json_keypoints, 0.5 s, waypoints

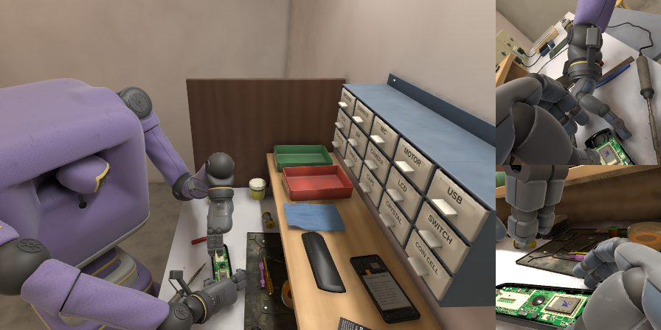R 556 135 17, -50 61 -61, 70 71 13, 66, tips 19 -1 106, 26 81 106, 7 81 106. L 522 148 105, 5 -6 -100, -65 75 -8, 27, tips 17 -19 105, 26 -61 106, 7 -61 106. Camera 893 -230 650, -51 70 -51, 81 59 1
{"right": {"points": [616.0, 61.7, 90.6, 525.7, 104.2, 11.3, 585.7, 165.0, 22.3], "thumb": [19.0, -0.8, 105.7], "index": [26.3, 80.8, 106.5], "middle": [7.2, 80.8, 106.5]}, "left": {"points": [515.6, 154.8, 225.1, 506.5, 165.3, 103.7, 537.0, 130.2, 107.3], "thumb": [17.0, -19.0, 105.3], "index": [26.3, -61.1, 106.2], "middle": [7.2, -61.1, 106.2]}}

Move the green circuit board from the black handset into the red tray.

{"right": {"points": [615.2, 61.9, 89.5, 542.3, 121.8, 13.1, 568.2, 148.0, 18.0], "thumb": [18.7, 34.5, 101.9], "index": [26.3, 56.0, 103.0], "middle": [7.2, 65.5, 106.0]}, "left": {"points": [515.7, 154.8, 225.1, 506.5, 165.6, 103.7, 537.2, 130.2, 107.3], "thumb": [17.1, -18.6, 105.3], "index": [26.3, -60.9, 106.3], "middle": [7.2, -61.0, 106.3]}}
